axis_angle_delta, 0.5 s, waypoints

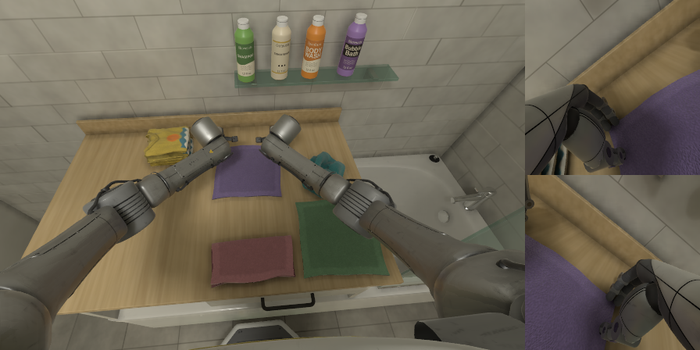R 817 -114 879, 1 -1 -100, 100 -1 1, 35, tips 14 25 134, 25 76 135, 7 77 135, -11 77 131. L 828 107 879, 1 0 -100, -100 -1 -1, 36, tips 14 -25 134, 25 -77 135, 6 -77 135, -11 -78 131. Base. Head -5 52. Camera 164 -6 1588, 59 -5 -80, -8 -100 0

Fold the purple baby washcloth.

right position: 0.0 0.2 -0.1; rotation: 0.70 0.35 0.63 0.2; gripper: 3.7; thumb: 0.0 -0.1 0.1; index: 0.0 0.0 0.1; middle: 0.0 0.0 0.0
left position: 0.0 0.0 -0.2; rotation: -0.37 0.88 -0.30 0.4; gripper: 3.6; thumb: 0.0 0.0 0.0; index: 0.0 0.0 0.0; ring: 0.0 0.0 0.0
